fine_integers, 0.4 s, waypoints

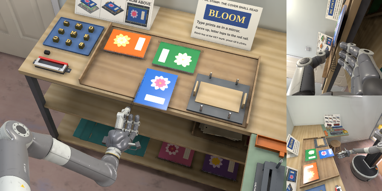R 737 -9 19, 100 2 0, 1 -21 -98, 28, tips 0 -26 176, 30 25 178, 0 25 178, -30 24 178. Base. Camera -32 -344 1303, 56 19 -81, 32 -95 -1
73653,-876,1910,-13692,10833,-13461,2834,0,-2649,17585,3034,2457,17805,0,2515,17843,-3035,2414,17817,0,0,0

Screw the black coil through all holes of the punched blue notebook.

73571,-876,1940,-13667,10869,-13389,1848,0,-2149,17586,3034,1957,17805,0,1915,17843,-3034,1914,17817,-9,1,1
